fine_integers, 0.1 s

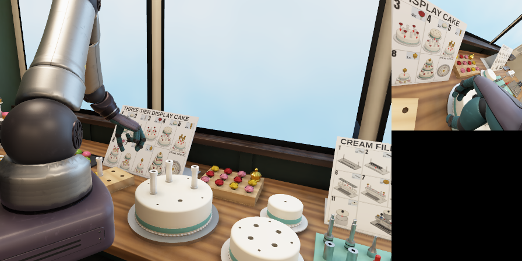R 398 423 987, 0 0 -100, 94 -34 0, 36, tips 15 21 125, 24 72 126, 7 72 126, -10 40 66, -21 39 60. Base. Camera -14 -501 1343, 59 76 -28, 80 -60 4
39844,42281,98675,25702,18021,-8,3620,1511,2087,12492,2360,7217,12560,654,7197,12551,-980,4000,6550,-2145,3872,5958,0,0,0

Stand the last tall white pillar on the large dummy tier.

36808,48281,97066,25716,18060,6,3590,1529,2089,12496,2383,7228,12580,651,7204,12547,-983,4009,6561,-2123,3869,5964,-6,7,0
